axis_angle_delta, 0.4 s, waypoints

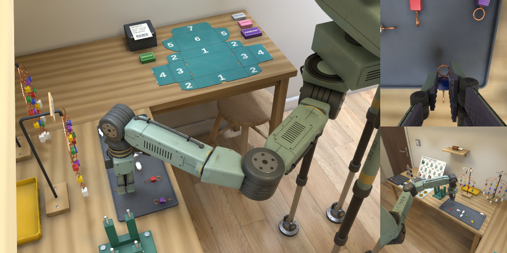R 818 -10 67, 9 0 -100, -1 100 0, 13. Base. Camera 813 714 983, -19 -68 -71, -95 30 -4

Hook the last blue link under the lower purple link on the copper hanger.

position: 2.3 -0.9 3.1; rotation: 0.00 -1.00 0.00 33.5; gripper: 0.9
base: 0.0 0.0 0.0
